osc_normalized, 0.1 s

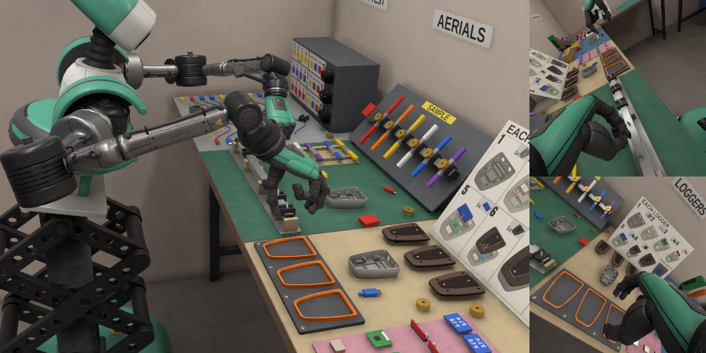R 397 -503 172, 0 0 -100, 100 2 0, 51, tips 16 14 124, 24 79 125, 6 80 125, -10 40 66, -21 39 60. L 480 -57 97, -20 0 -98, -4 100 0, 10, tips 16 -33 123, 22 -49 121, 6 -67 126, -10 -43 56, -22 -42 51. Base. Camera 64 -1384 670, 27 86 -42, 96 -28 4

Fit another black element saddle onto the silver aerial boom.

[0.000, 0.000, 0.000, 0.000, 0.000, 0.000, -0.05, 0.000, 0.000, 0.000, 0.000, 0.000, 0.000, 0.000, 0.000, 0.000, 0.000, 0.000, 0.000, 0.000, 0.000, 0.000, -0.016, -0.044, -0.018, -0.001, -0.004, -0.012, 1.00, 0.000, 0.000, 0.000, 0.000, 0.000, 0.000, 0.000, 0.000, 0.000, 0.000, 0.000, 0.000, 0.000, 0.000, 0.000, 0.000, 0.000, 0.000]
